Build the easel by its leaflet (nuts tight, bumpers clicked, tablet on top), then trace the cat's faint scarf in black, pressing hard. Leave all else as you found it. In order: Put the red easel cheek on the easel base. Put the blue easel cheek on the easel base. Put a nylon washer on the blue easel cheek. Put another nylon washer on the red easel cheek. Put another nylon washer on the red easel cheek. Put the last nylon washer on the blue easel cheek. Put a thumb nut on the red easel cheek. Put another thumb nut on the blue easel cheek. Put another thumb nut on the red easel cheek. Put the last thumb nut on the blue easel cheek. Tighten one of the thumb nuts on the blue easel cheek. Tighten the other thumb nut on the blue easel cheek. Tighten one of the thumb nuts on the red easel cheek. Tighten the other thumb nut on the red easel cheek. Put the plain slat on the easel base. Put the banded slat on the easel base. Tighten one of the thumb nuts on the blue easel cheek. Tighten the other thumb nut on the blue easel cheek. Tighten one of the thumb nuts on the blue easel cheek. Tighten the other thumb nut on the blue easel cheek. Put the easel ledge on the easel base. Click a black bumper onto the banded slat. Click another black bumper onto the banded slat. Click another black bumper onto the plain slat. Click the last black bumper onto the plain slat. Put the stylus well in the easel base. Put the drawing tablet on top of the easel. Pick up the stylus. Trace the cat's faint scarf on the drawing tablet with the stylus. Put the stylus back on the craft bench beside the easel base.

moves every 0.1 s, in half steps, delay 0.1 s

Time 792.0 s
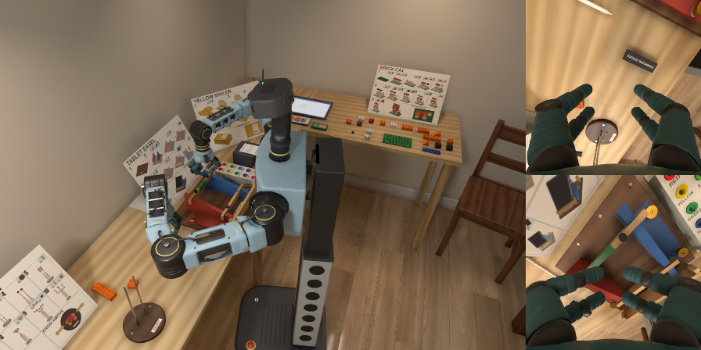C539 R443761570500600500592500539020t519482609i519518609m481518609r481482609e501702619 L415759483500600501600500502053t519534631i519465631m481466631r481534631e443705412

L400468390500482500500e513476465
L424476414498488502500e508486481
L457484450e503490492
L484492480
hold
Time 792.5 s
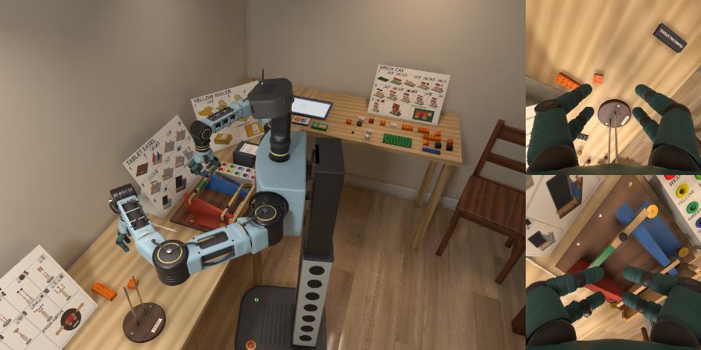C539 R443761569500600500592500539020t519482609i519518609m481518609r481482609e501702619 L398754464500600501599500513057t519537631i519464631m481463631r481537631e447701405

hold
L502500498500500500500
R502498498
B498495494
B493487484
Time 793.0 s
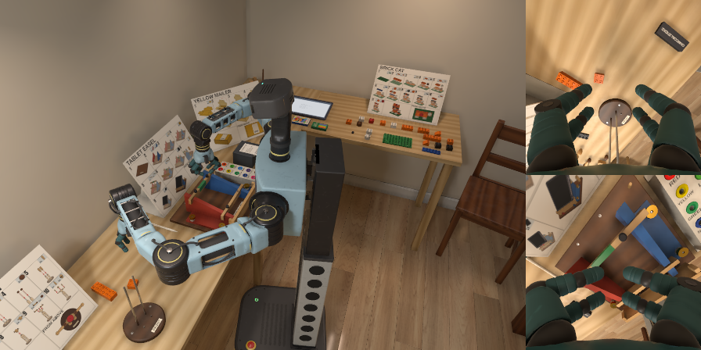C539 R443761570500600500592500538020t519482609i519518609m481518609r481482609e502702620 L397754465500600501599500512057t519537631i519464631m481463631r481537631e446701405

B487476472
B482467461
B478458451
L505496507 B473451442
B470446435
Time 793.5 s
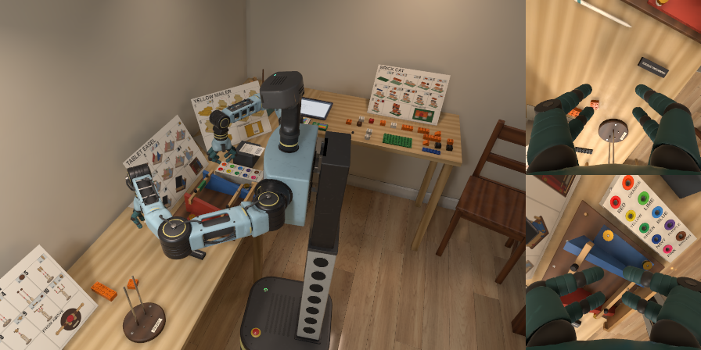C539 R467761598500600500597500524020t519482609i519518609m481518609r481482609e533702639 L407754501500600500600500498057t519537631i519464631m481463631r481537631e446701435

B467442429
B465439426
B464438425
B464438426
B466440428
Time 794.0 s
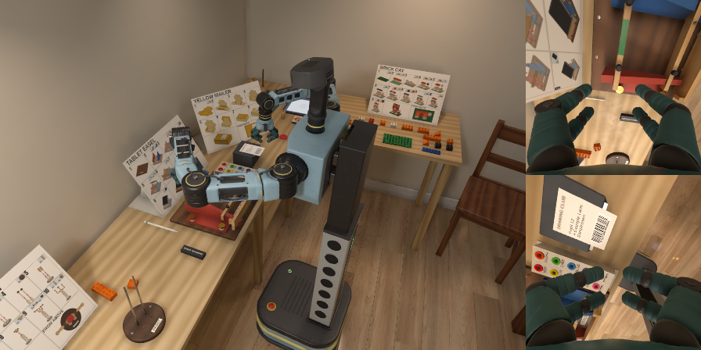C539 R519761639500600500600500499020t519482609i519518609m481518609r481482609e592702661 L436754561500600500596500472057t519537631i519464631m481463631r481537631e457701486

B468444432
B471450439
B475456447
B481464457
B486473468
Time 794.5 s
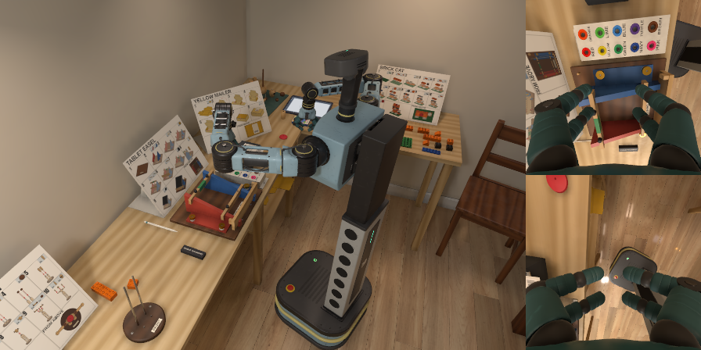C539 R567761660500600500598500478020t519482609i519518609m481518609r481482609e643702668 L469753601500600500588500453057t519537631i519464631m481463631r481537631e474701524

B491483479
B497492490
B504496491
B512494483
B520489469
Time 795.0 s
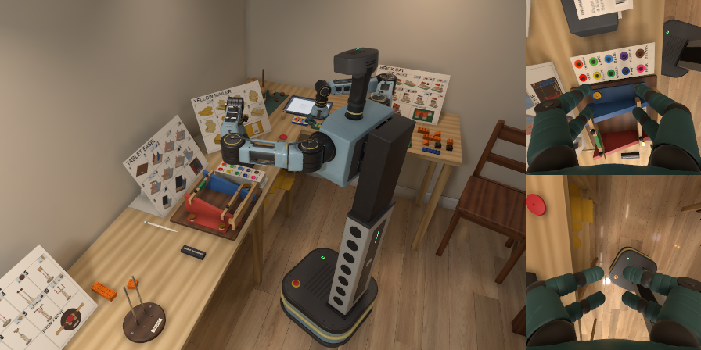C539 R577760665500600501596500472020t519482609i519518609m481518609r481482609e653702669 L475754611500600501585500448057t519537631i519464631m481463631r481537631e477701535

B528483456
B535478444
B541474434
B546472427
B548470422
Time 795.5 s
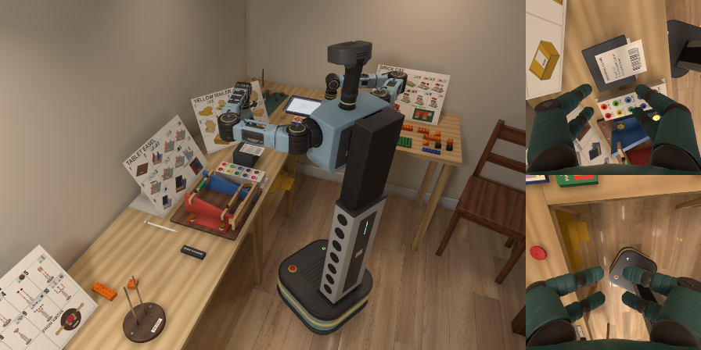C539 R597761689500600500589500453020t519482609i519518609m481518609r481482609e672702676 L486754657500600500573500432057t519537631i519464631m481463631r481537631e472701581

B549469420
B549468420
B548469422
B545471427
B540475435
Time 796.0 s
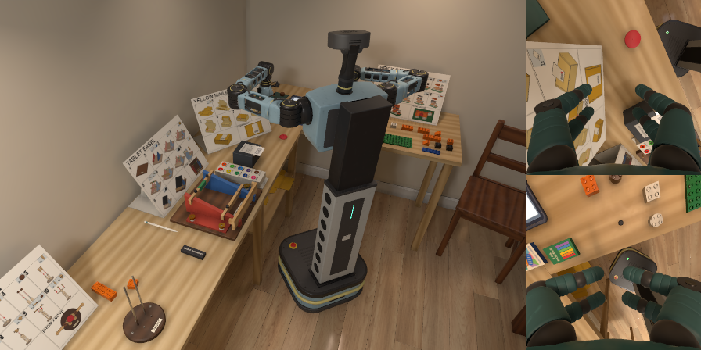C539 R630761713500600500572500431020t519482609i519518609m481518609r481482609e699702679 L515754712500600500551500414057t519537631i519464631m481463631r481537631e480701643

B534479445
B527484457
B519489470
B511494483
hold
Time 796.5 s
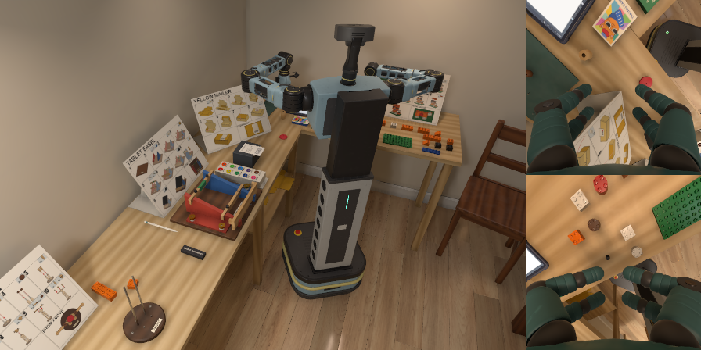C539 R649761721500600500562500421020t519482609i519518609m481518609r481482609e713702678 L536754736500600500539500408057t519537631i519464631m481463631r481537631e491701673

hold
hold
hold
hold
R484526500500522500500
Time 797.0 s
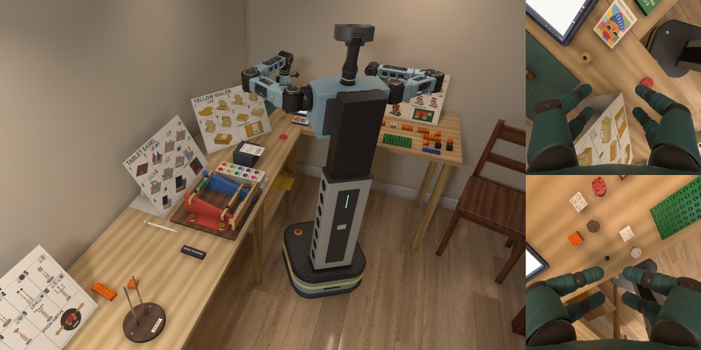C539 R649761721500600500562500421020t519482609i519518609m481518609r481482609e713702678 L535754736500600500539500408057t519537631i519464631m481463631r481537631e491701673

R466550499500546500500
R452570495500568500500
R450574497500578500500
R452576497500584500500
R456580498502584500500
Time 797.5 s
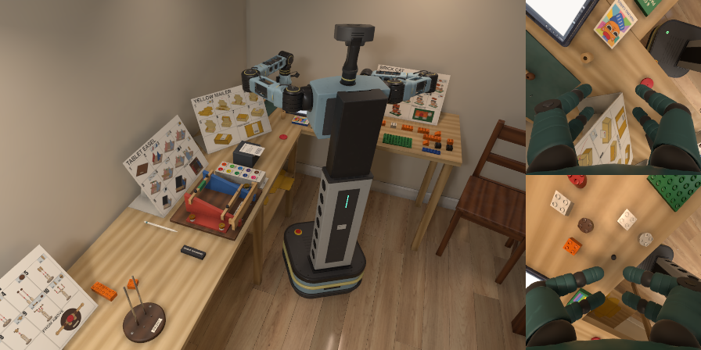C539 R640774721501600499521499402020t519482609i519518609m481518609r481482609e707708685 L535754736500600500539500408057t519537631i519464631m481463631r481537631e491701673

R462582496502568502500
R470580495502548502500
R482556496502526502500
R492530497502512500500
hold
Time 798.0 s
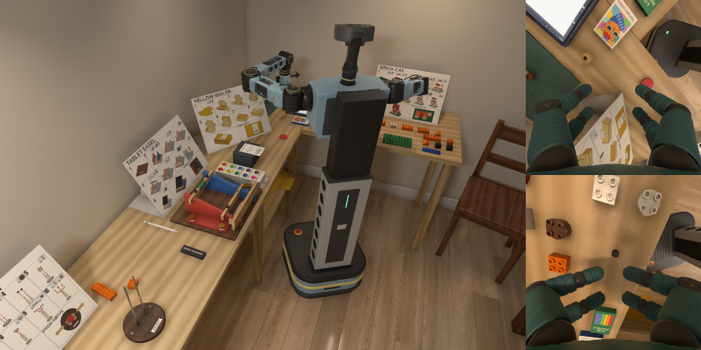C539 R635788720500600500487500401020t519482609i519518609m481518609r481482609e702714689 L535754736500600500539500408057t519537631i519464631m481463631r481537631e491701673

hold
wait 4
R502498500
hold
hold
hold
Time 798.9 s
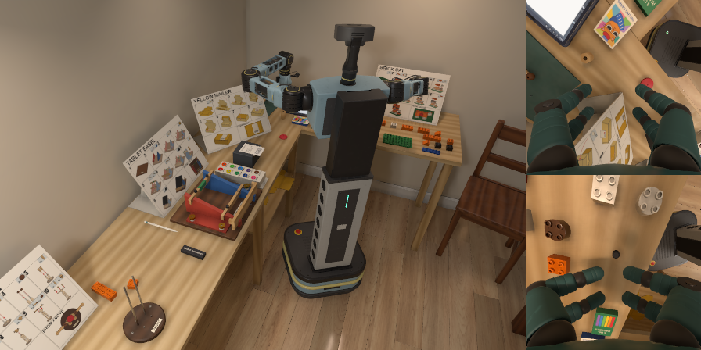C539 R635789721500600500487500401020t519482609i519518609m481518609r481482609e702714689 L535754736500600500539500408057t519537631i519464631m481463631r481537631e491701673

R498524496
R497548494e489512507
R497570494
R498570496
R500562496
R500546496
